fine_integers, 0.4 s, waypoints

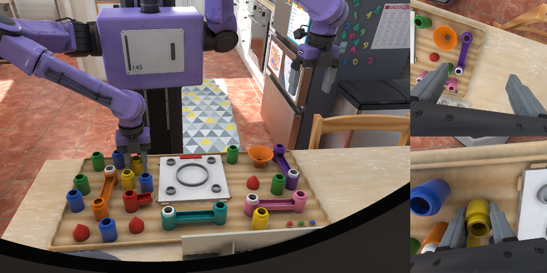R 376 -89 774, 0 0 -100, 0 100 0, 37. L 415 415 1011, 0 0 -100, 0 100 0, 94. Base. Camera 1100 -37 1349, -81 18 -55, 20 98 2
37558,-8853,77397,-16,31415,53,3672,41530,41487,101128,-2,31404,3,9400,0,0,0

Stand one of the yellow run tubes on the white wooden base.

37192,-5712,80397,4,31418,1,2,41471,41421,101048,-2,31406,3,9400,29,0,13
